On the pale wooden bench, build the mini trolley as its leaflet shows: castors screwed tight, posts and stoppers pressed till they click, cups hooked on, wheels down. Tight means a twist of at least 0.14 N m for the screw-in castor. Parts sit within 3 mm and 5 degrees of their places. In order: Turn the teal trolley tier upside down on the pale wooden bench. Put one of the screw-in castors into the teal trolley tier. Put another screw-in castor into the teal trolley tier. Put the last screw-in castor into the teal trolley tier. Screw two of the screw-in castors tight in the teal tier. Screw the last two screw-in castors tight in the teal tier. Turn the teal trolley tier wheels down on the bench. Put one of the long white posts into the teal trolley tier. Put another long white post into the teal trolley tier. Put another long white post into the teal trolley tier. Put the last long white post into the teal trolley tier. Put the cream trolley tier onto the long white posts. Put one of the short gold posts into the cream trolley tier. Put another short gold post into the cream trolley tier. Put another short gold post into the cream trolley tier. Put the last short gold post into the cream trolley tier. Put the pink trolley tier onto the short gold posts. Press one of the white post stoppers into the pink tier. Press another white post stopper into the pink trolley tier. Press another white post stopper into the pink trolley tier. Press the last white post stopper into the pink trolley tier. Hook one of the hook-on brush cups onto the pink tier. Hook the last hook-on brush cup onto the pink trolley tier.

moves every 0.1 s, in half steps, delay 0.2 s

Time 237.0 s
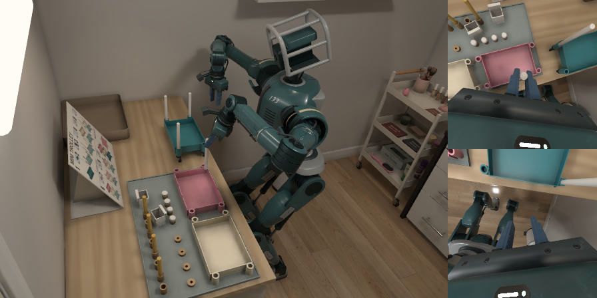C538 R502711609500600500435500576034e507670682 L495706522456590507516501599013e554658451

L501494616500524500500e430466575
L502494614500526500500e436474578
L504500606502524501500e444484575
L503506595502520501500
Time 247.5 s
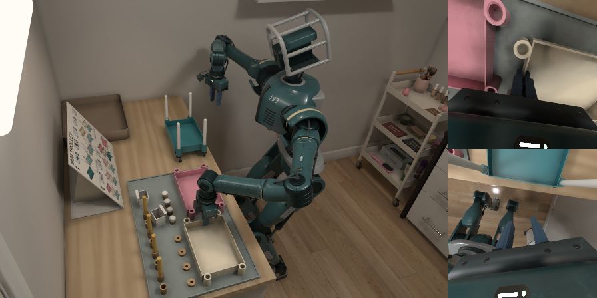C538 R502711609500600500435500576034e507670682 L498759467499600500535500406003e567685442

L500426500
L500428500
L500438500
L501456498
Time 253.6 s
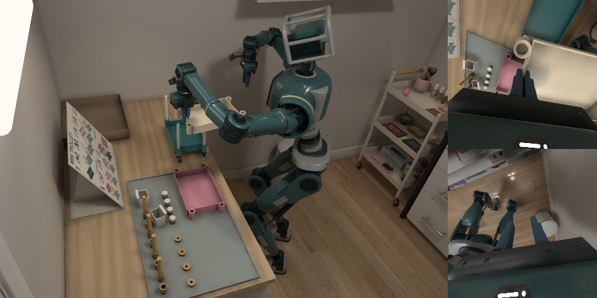C538 R541711659500600500475500597034e578670722 L473700549500600499586500551003e517665492

L498496528501458498500
L498496528501458498500
L498496528501458498500
L497496530503458499500
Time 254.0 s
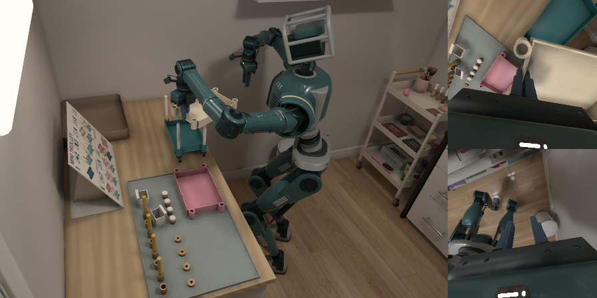C538 R541711659500600500475500597034e578670722 L472699555501600499567500575003e514664496

L497496530503458499500e493486519
L497496530503460499500
L498496528501458498500
L498498528501458498500
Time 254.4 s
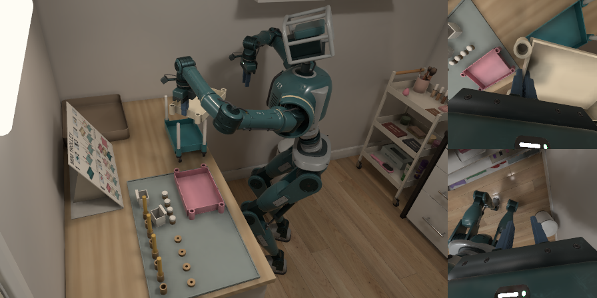C538 R541711659500600500475500597034e578670722 L471699560501600500540500592003e512662500

L495498529503458499500
L495496529503458499500
L498496528503460499500
L498496528502460501500
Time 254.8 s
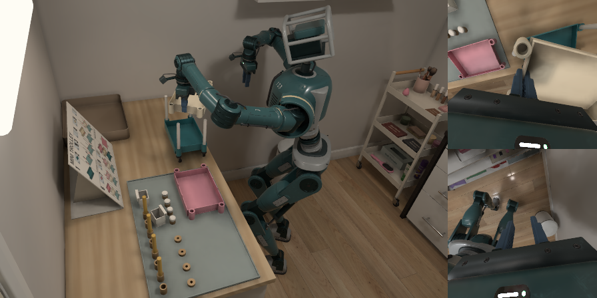C538 R541711659500600500475500597034e578670722 L470699566501600500510500599003e510660505

L498502528502460501500
L497506525501464498500
L498516519501474498500
L498522513502482501500
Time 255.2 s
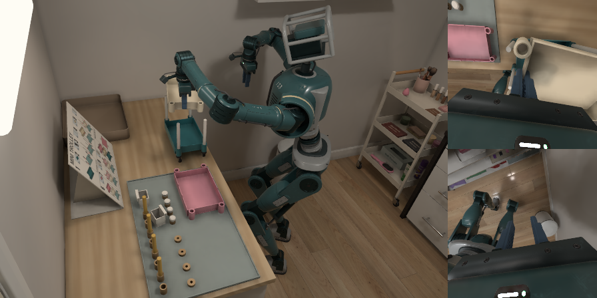C538 R541711659500600500475500597034e578670722 L469698572500600500481500598003e508658509

L501524507
L501518503502496501500
L500510500
hold
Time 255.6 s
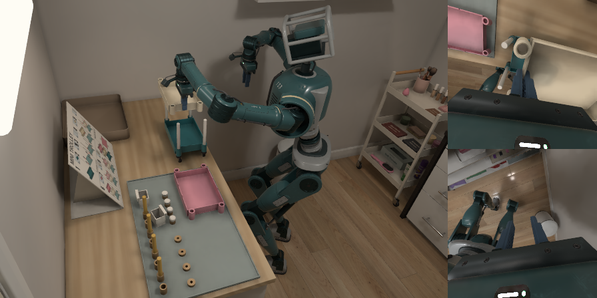C538 R541711659500600500475500597034e578670722 L469703575500600500466500594003e507659511

hold
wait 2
L504500495
L510504489
L515506483
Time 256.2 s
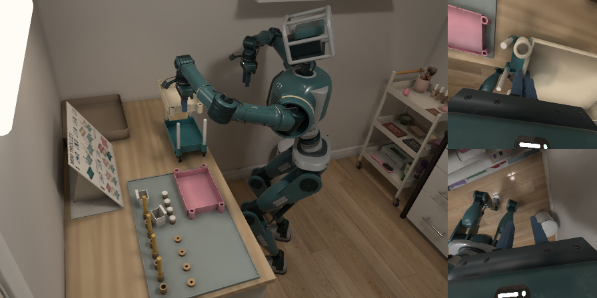C538 R541711659500600500475500597034e578670722 L469704575500600500466500594003e507660511

L519508478499498502500
L523508476
L525508476e513500473
L520506481500500500500e513496477
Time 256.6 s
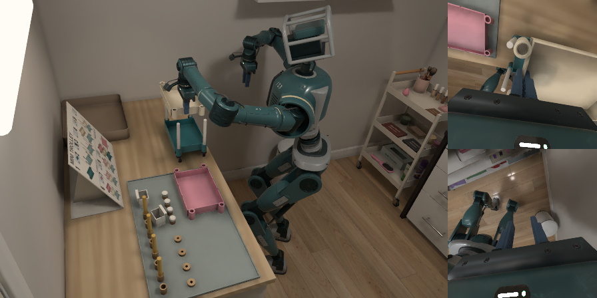C538 R541711659500600500475500597034e578670722 L472706572500600499466501594003e508661507

L513504486
L506506492
L502506496
L500508500
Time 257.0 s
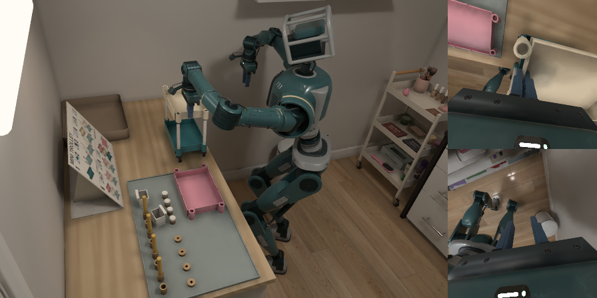C538 R541711659500600500475500597034e578670722 L476707568500600498465501594003e511660502

L499508502
L500508500
L500510500
L500512500
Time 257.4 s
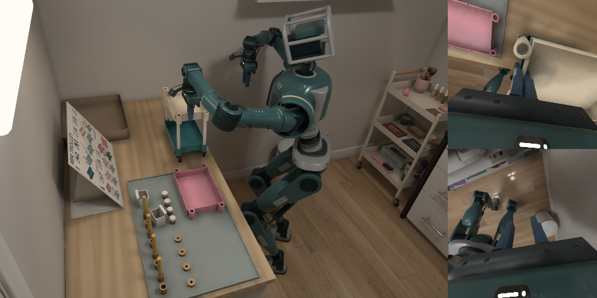C538 R541711659500600500475500597034e578670722 L476709567500600498465501594003e511661502

L502514501
L500512500
L500512500
L500510500
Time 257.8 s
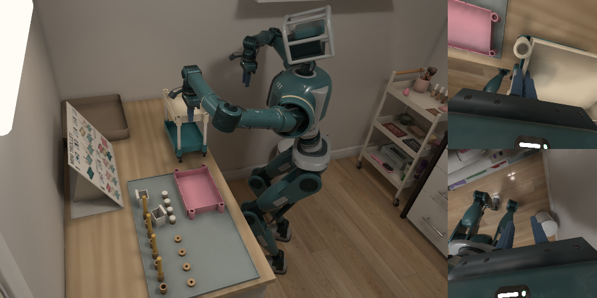C538 R541711659500600500475500597034e578670722 L476711567500600498465502594003e511662501

L502506501
L500504500
hold
hold
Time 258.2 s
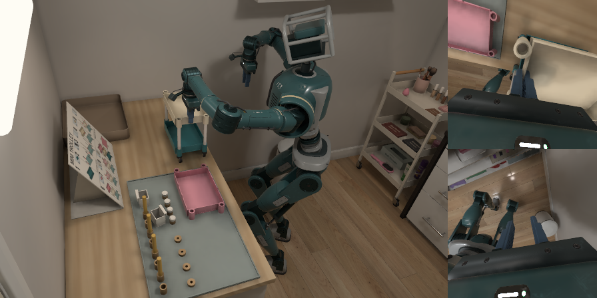C538 R541711659500600500475500597034e578670722 L477713567500600499465501594003e511663501

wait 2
L500504500498500504515
hold
L499504502499500502500
hold
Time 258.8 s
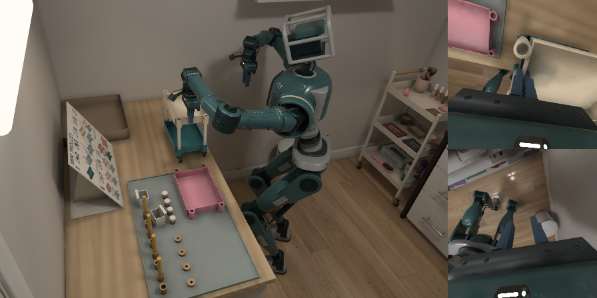C538 R541711659500600500475500597034e578670722 L477714567500600499465501594006e511663501

L500500500
hold
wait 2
L500490500
L500478500
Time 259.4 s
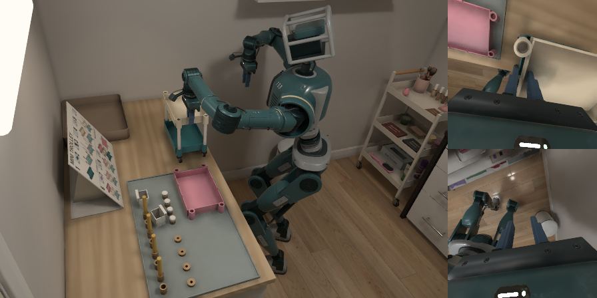C538 R541711659500600500475500597034e578670722 L477714567500600498465501594018e511663501

L500462500
L498450495500500500510
L492448476499500502500
L483458454498498504500
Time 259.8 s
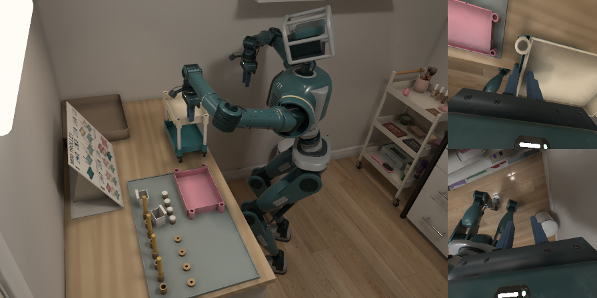C538 R541711659500600500475500597034e578670722 L476708567499600498465501594018e511662501

L472476424497498507500
L463494402497498510500
L458506386497496512500
L454512380495496511500e541520444
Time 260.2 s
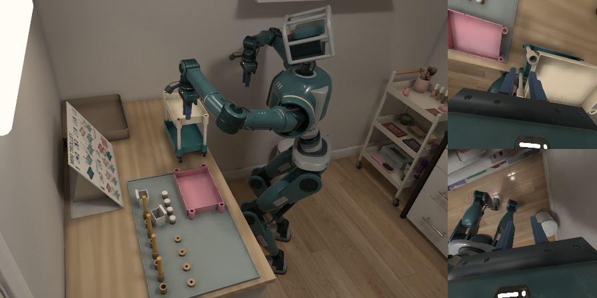C538 R541711659500600500475500597034e578670722 L472701556496600497464501593028e514660497

L453520377495496511500e541520449
L454524380495496511500
L456532381495496511500
L456536385495496511500
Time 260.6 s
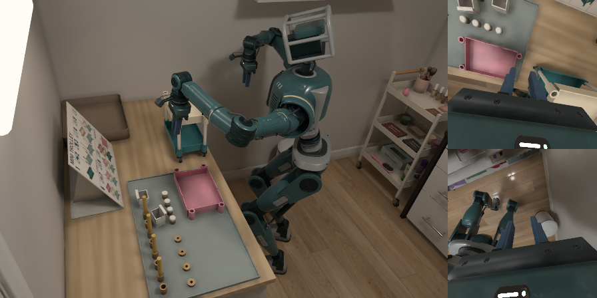C538 R541711659500600500475500597034e578670722 L463704531488599495462501592028e522665486

L456538385494496513500
L458540386494496513500
L456540385496496513500
L458540386497496512500
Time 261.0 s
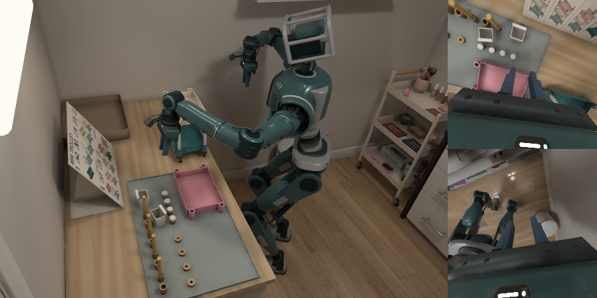C538 R541711659500600500475500597034e578670722 L454712507481598491459501591028e529671478

L459542391495496511500
L461544401495498511500
L470544425496498509500e498506499
L479542447
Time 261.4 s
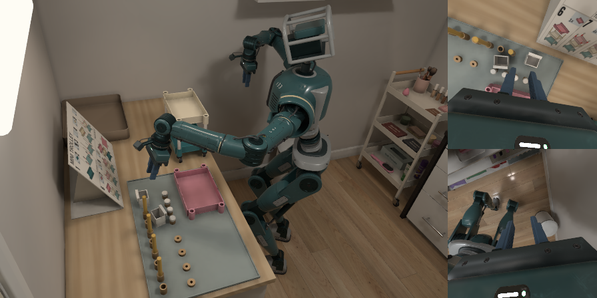C538 R541711659500600500475500597034e578670722 L446720484474596487457500590028e533676475

L488532474
L495524491499500502500
L498512499
hold
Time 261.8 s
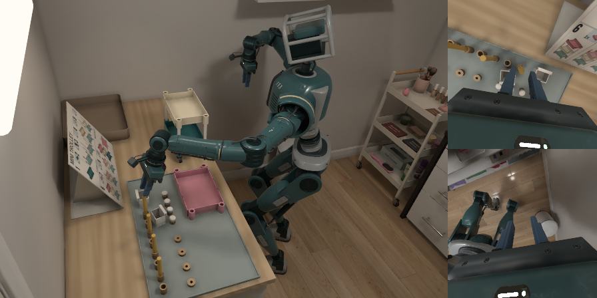C538 R541711659500600500475500597034e578670722 L442728474472595486456500590028e532677475

hold
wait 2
L499508502500500500497
L497518501
L498532499
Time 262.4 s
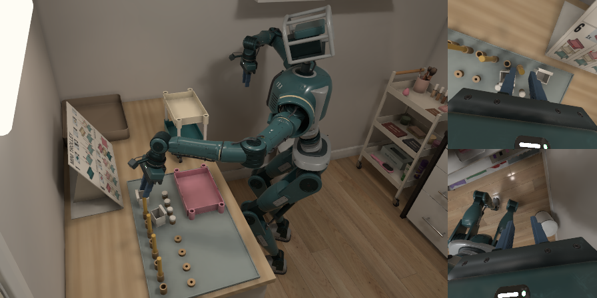C538 R541711659500600500475500597034e578670722 L442729474471595486456500590028e533678475

L498542499
L500542500
L500534500
L500522500
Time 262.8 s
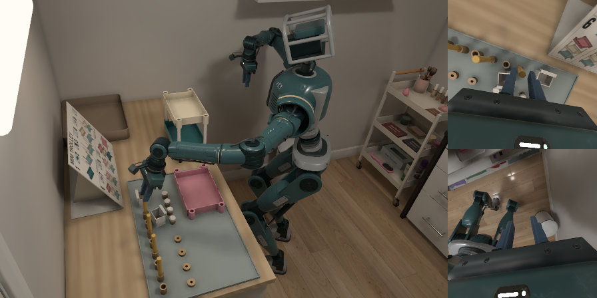C538 R541711659500600500475500597034e578670722 L441736474471595486456500590025e532679475

L500514500
L500508500
hold
L500500500
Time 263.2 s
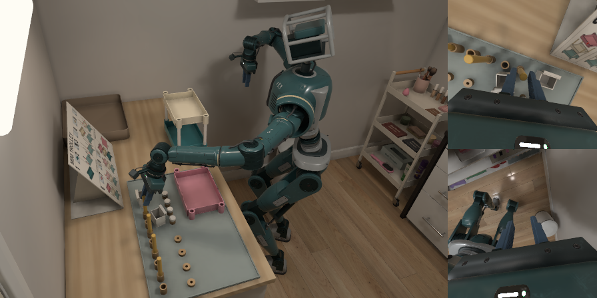C538 R541711659500600500475500597034e578670722 L442741474471595486456500590025e532680475

L500498500500500500475
hold
hold
hold
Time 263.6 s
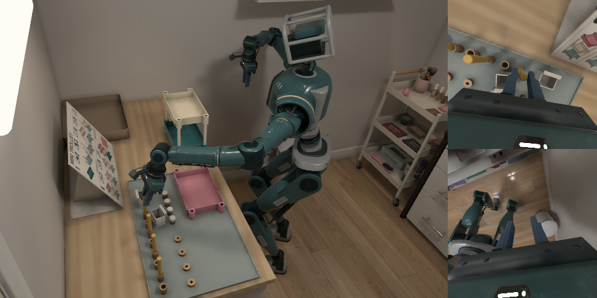C538 R541711659500600500475500597034e578670722 L442741474471595486456500590017e532680475

hold
hold
L500492500
L500480500
L500460500
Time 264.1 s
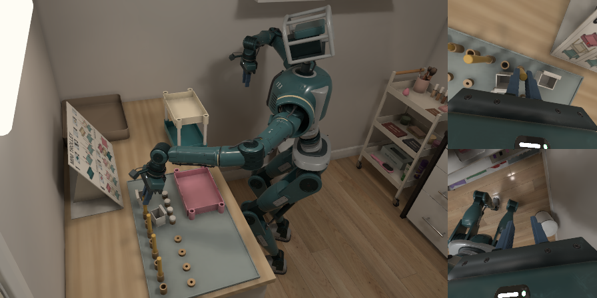C538 R541711659500600500475500597034e578670722 L442741474471595486456500590013e532680475

L501442503
L501430507
L501426516500502500500
L502430537500508500500
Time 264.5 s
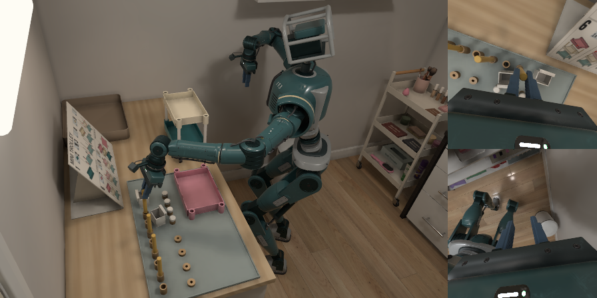C538 R541711659500600500475500597034e578670722 L442731474471595486456500590013e532679475

L502436559500512500500
L504444584500518500500e491476509
L505450600500520500500
L505452609500522500500
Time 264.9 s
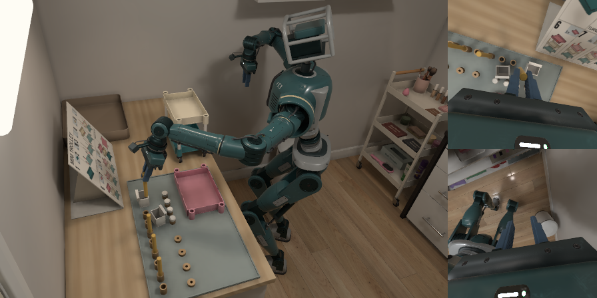C538 R541711659500600500475500597034e578670722 L442717483470594488462500592013e532676475

L504454611500524500500
L505454609500524500500
L505454609500522500500
L506452612502522501500e469468536
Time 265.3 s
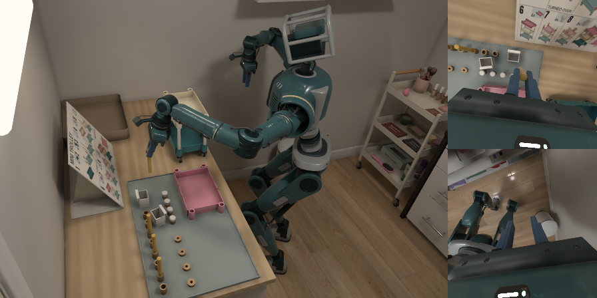C538 R541711659500600500475500597034e578670722 L443707505468594492477500597013e528671479

L506452612502522501500
L505452609500524500500
L505454609500524500500
L505454609500522500500
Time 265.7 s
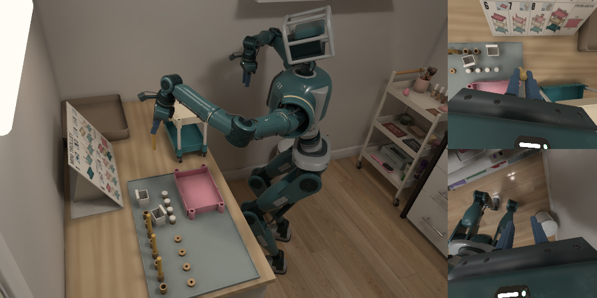C538 R541711659500600500475500597034e578670722 L444697528467594498493500600013e522665486

L507454610500522500500
L506458612502524501500e469466565
L507462614502524501500e474466567
L507468614502522501500
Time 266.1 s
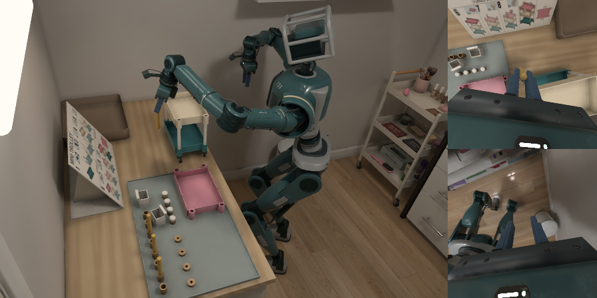C538 R541711659500600500475500597034e578670722 L445688551467594503510500600013e515659497

L506472616500522500500
L505476618500522500500
L506478616501524503500
L508478617501524503500
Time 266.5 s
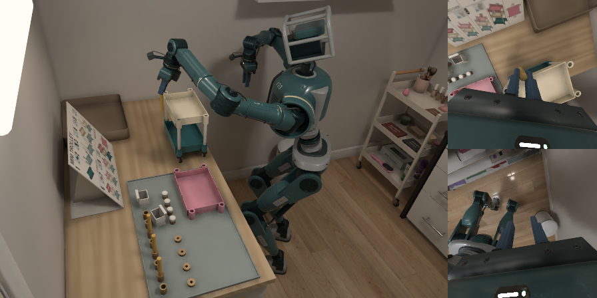C538 R541711659500600500475500597034e578670722 L446681575468594508526500597013e509653512

L507478614502522501500
L507484610500520500500
L506490601500520500500
L504504580499516502500
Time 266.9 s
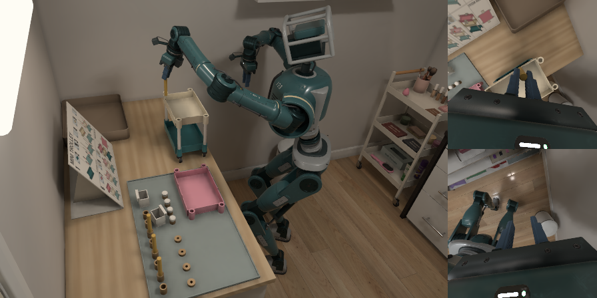C538 R541711659500600500475500597034e578670722 L447677599469594514541500591013e506650531

L501514554501510503500
L500520527
L500518509
L500512500
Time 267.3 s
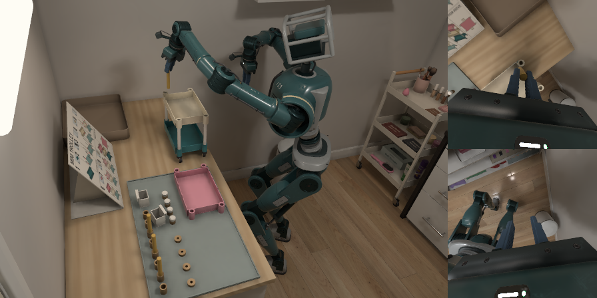C538 R541711659500600500475500597034e578670722 L448678614470594517550500586013e506650546

hold
hold
hold
hold
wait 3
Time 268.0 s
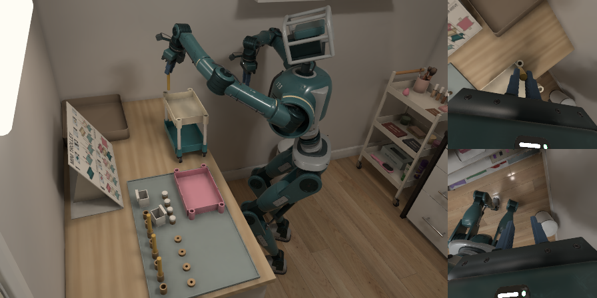C538 R541711659500600500475500597034e578670722 L448680614470594517550500587013e505651546

L498500499
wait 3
L497502501
L492506503
L487510505499500497500
L483512507
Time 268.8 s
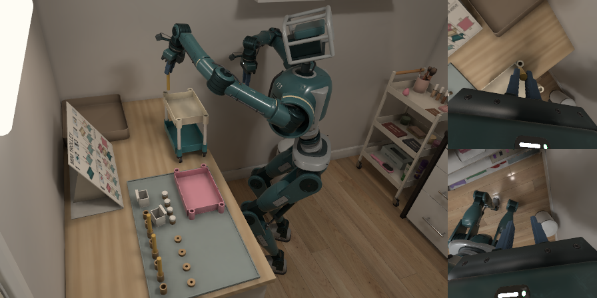C538 R541711659500600500475500597034e578670722 L447680614470594517550500586013e505651546

L483512507
L487510505
L493508501
L497506501
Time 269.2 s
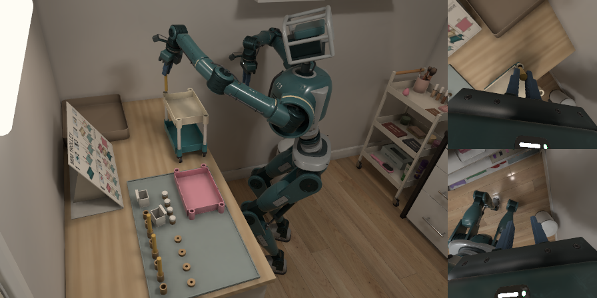C538 R541711659500600500475500597034e578670722 L444682616471594517550500586013e505653550

L500508500
L500510500
L500512500
L500510500
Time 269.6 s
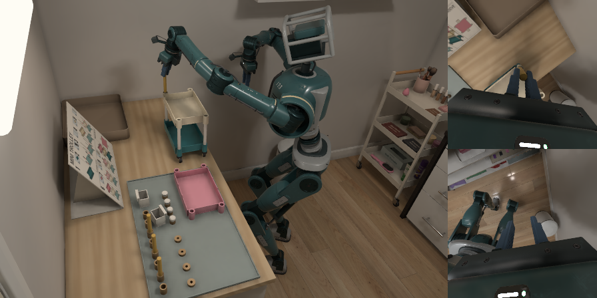C538 R541711659500600500475500597034e578670722 L443684616471594517550500586013e504654551

L500510500
hold
hold
hold
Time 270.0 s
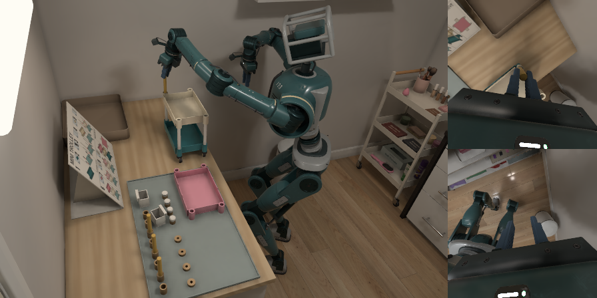C538 R541711659500600500475500597034e578670722 L443686616471594517550500586013e504655550

L500506500
L500514500
L498518499
L498518499
L500518500
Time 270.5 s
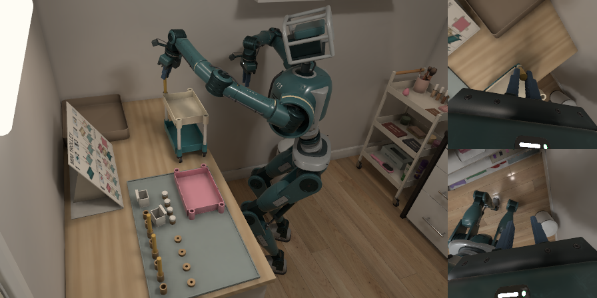C538 R541711659500600500475500597034e578670722 L443687616471594517550500586013e504655549

L500522500
L498524499
hold
hold
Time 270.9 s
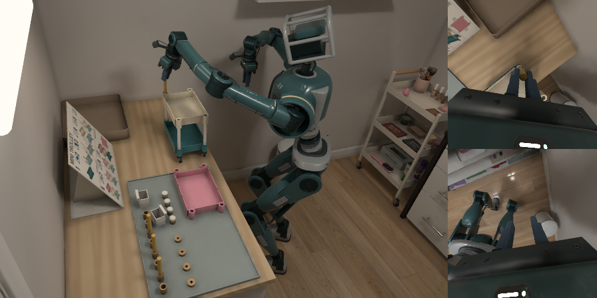C538 R542711659500600500475500597034e578670722 L444689616470594517550500587013e503656548

L500510500
L501500498499500497512
L500498500
hold
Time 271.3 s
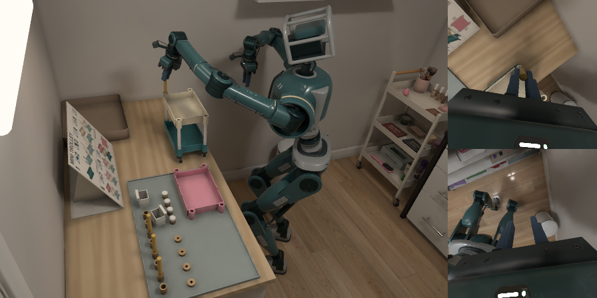C538 R542711659500600500475500597034e578670722 L444689616470594517550500587013e503656548

hold
hold
hold
L500492500
L501480498
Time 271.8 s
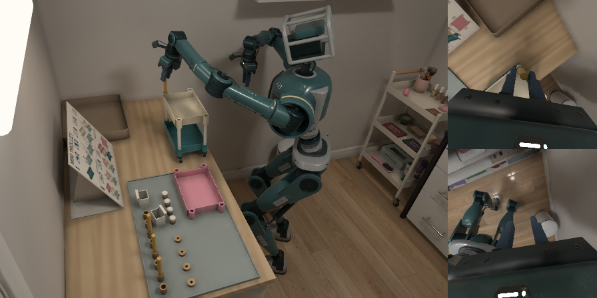C538 R541711659500600500475500597034e578670722 L444688616471594517550500587025e503656548

L501462498
L501452494498500499503
L502452479498496499500
L501464456500492500500
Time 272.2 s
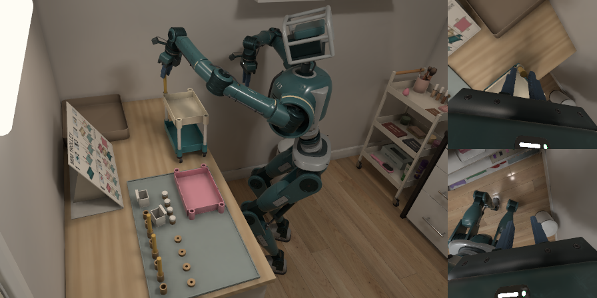C538 R541711659500600500475500597034e578670722 L444683615471594517550500587025e504654549

L499490424501484498500
L500512400499480497500
L501528385497478496500e502504392
L502534377499476497500
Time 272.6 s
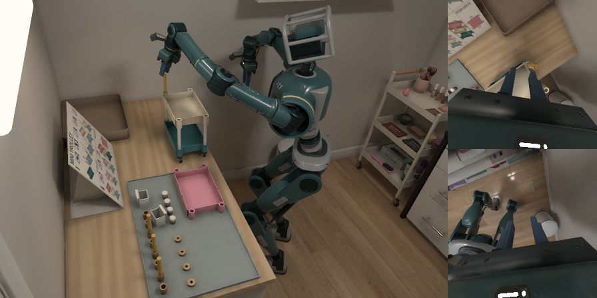C538 R541711659500600500475500597034e578670722 L444678604471595514543500590028e505651544

L504538373500474496500
L504538373498474495500
L502538372498476495500
L501538374499476497500
